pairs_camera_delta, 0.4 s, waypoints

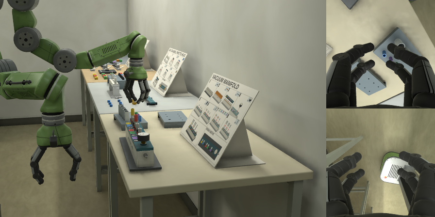R -294 185 1150, -1 97 23, -97 5 -24, 68, tips 18 -42 146, 18 42 146, -18 42 146, -18 -42 147. L -116 -40 1835, 0 97 22, -87 -11 48, 23, tips 19 19 147, 18 -20 147, -18 -19 146, -18 19 146. Base. Camera 1384, 0 -97 -23

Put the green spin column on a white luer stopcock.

R: position x=+0 y=+0 z=+0 grip=+1 thumb thumb_x=+0 thumb_y=+0 thumb_z=+0 index index_x=+0 index_y=+1 index_z=+0 middle middle_x=+0 middle_y=+0 middle_z=+0 ring ring_x=+0 ring_y=-1 ring_z=+0 | L: position x=-2 y=+17 z=+134 rotation rx=+0.3 ry=+0.0 rz=+0.0 grip=+1 thumb thumb_x=+0 thumb_y=+0 thumb_z=+0 index index_x=+0 index_y=+0 index_z=+0 middle middle_x=+0 middle_y=+0 middle_z=+0 ring ring_x=+0 ring_y=+0 ring_z=+0 | base forward=+0 left=+0 turn_left=+0.0
